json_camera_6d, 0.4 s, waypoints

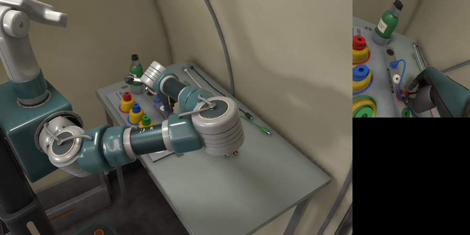R -19 -38 1104, 12 76 64, 29 -65 71, 7, tips 15 31 125, 15 63 126, 6 43 74, -10 40 66, -21 39 59. Base. Camera 794, 0 -74 -67
{"arm": {"position": [-0.019, -0.038, 1.104], "rotation": [-0.950, -0.100, 0.295, 0.288, -0.647, 0.706], "gripper": 0.007, "thumb": [0.015, 0.031, 0.125], "index": [0.015, 0.063, 0.126], "middle": [0.006, 0.043, 0.074], "ring": [-0.010, 0.040, 0.066], "little": [-0.021, 0.039, 0.059]}, "base": [0.000, 0.000, 0.000]}

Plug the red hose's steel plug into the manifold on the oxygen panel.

{"arm": {"position": [-0.016, -0.037, 1.105], "rotation": [-0.950, -0.100, 0.295, 0.288, -0.647, 0.706], "gripper": 0.000, "thumb": [0.015, 0.039, 0.125], "index": [0.016, 0.054, 0.126], "middle": [0.006, 0.043, 0.074], "ring": [-0.010, 0.040, 0.065], "little": [-0.021, 0.039, 0.059]}, "base": [0.000, 0.000, 0.000]}
